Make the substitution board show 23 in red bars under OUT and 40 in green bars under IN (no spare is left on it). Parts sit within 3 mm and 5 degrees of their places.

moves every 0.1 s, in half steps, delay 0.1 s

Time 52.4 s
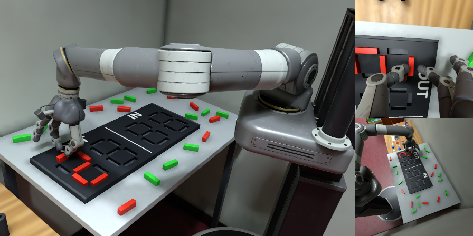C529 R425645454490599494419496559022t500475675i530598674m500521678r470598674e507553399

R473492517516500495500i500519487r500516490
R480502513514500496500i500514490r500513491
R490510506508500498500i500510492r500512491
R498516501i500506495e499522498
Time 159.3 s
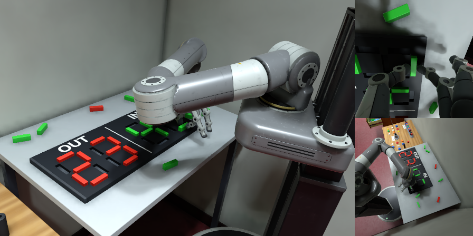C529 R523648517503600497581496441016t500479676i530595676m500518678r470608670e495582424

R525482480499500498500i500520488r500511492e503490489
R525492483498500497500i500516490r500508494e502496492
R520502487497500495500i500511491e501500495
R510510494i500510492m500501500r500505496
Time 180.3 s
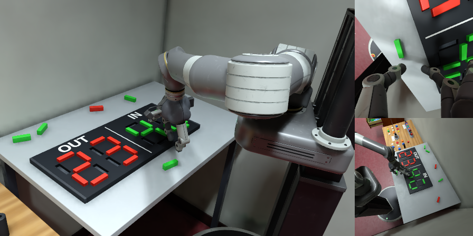C529 R512642470510599513450494586037t500469676i530625657m500529678r470625657e537547374

R490518452501476497500
R495518468501484497500
R497512480499492498500
R498506489500496500500
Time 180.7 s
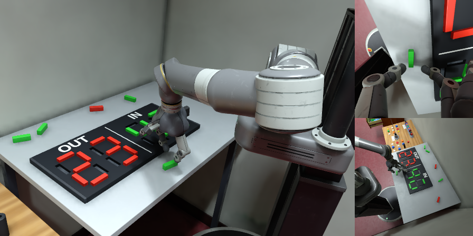C529 R510646461510598516436494577037t500469676i530625657m500529678r470625657e549549368

hold
hold
hold
R500514500497500499500t500505500m500495500
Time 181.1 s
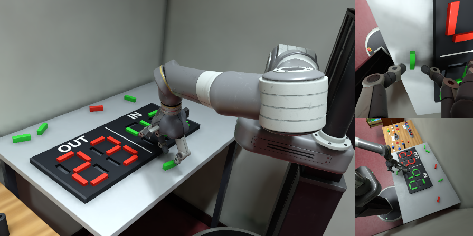C529 R510646460510598516435494576037t500469676i530625657m500529678r470625657e551550367

R501526497497498499500e491520501
R499526498
R499522498t500505500m500495500
R500514500t500505500m500495500
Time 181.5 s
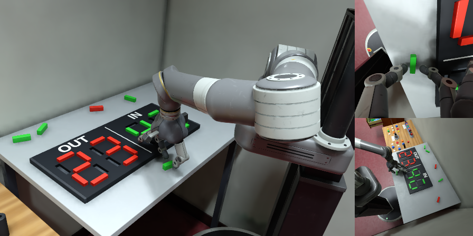C529 R510651459510598515435495576028t500473676i530625657m500524678r470625657e549553367

R501508502t500505500
R501504502t500505500m500495500
Rt500505500m500495500
Rt500505500m500495500
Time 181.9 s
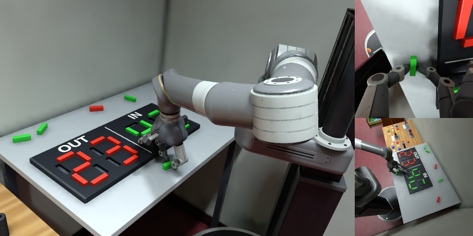C529 R510653460510598515435495576017t500478676i530625657m500519678r470625657e549555367

R500500500t500505500m500495500
Rt500501500m500497499
Rt500505498i500495504m500490496r500496504
R500500500t500509496i500493506m500484493r500493506
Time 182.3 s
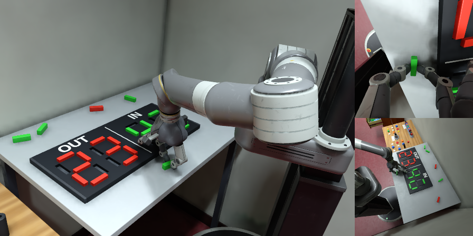C529 R510653459510598515435495576013t500480676i530625657m500517679r470625657e549555367

R500496500t500511495i500493506m500483492r500493506
R500488500t500512495i500492506m500483493r500492506
R500474500i500492506m500483493r500492506
R499464503t500511496i500492506r500492506
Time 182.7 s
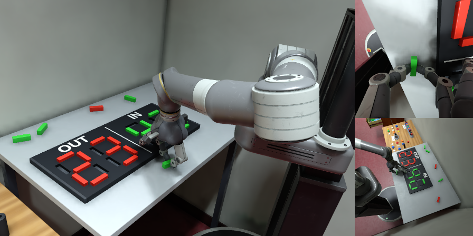C529 R510651459510598515435495576010t500481675i530616664m500515677r470616664e549554367

R497462514500506500500i500492505r500492505
R494466525500514500500i500492505r500492505
R489472540500524500500i500492505r500492505e448490527
R486476553500530500500i500492505r500492505e430498536
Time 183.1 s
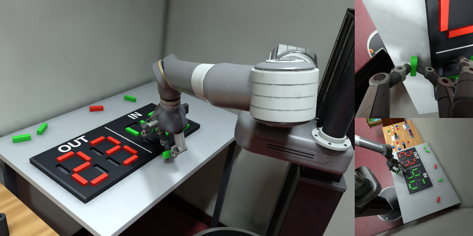C529 R509643463511598514441495580010t500481675i530606670m500515677r470607670e547547369

R484486562499534498500i500493504r500493504e418504543
R483494564499536498500
R485500563500534500500
R485500563500534500500
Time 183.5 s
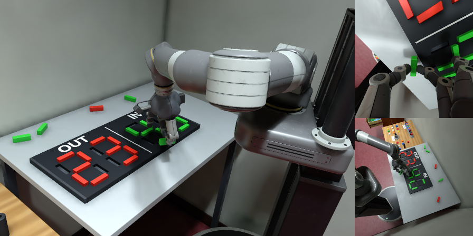C529 R505641477515598510464496593010t500481675i530599675m500515677r470599675e530548379

R485500563500536500500i500498501r500498501
R483500564500536500500
R485500563500536500500e438518564
R485500563500534500500e443522563
